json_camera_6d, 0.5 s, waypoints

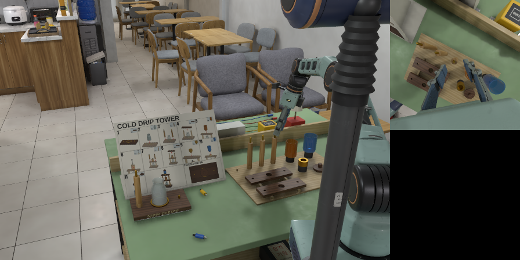R 361 -7 1499, -20 84 51, 46 -38 80, 52. Base. Camera 805, -2 -91 -41
{"arm": {"position": [0.361, -0.007, 1.499], "rotation": [-0.865, -0.394, 0.313, 0.462, -0.377, 0.802], "gripper": 0.052}, "base": [0.000, 0.000, 0.000]}

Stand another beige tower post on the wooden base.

{"arm": {"position": [0.346, 0.056, 1.535], "rotation": [-0.865, -0.393, 0.313, 0.462, -0.378, 0.802], "gripper": 0.052}, "base": [0.000, 0.000, 0.000]}
